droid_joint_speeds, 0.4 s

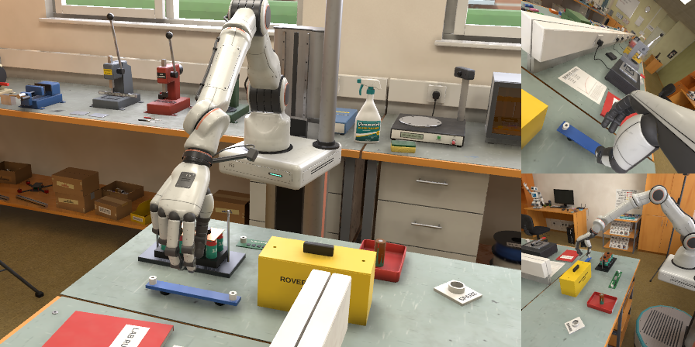R joints -18 38 87 -14 21 7, 767 236 105, 0 0 -100, 97 22 0, 40, tips 22 35 177, 34 97 178, 9 96 178, -14 57 94, -30 56 84. Torso joints 525. Base. Camera 1650 927 686, -81 -48 -33, -52 85 2

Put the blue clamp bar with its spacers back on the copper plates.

[0.00, 0.11, 0.02, -0.05, -0.16, 0.14, 0.79, 0.000, 0.009, -0.002, 0.000, -0.005, -0.002, 0.000, -0.003, -0.001, 0.000, 0.000, -0.005, 0.001, -0.001, -0.007, 0.000, 0.000, 0.000, 0.000]
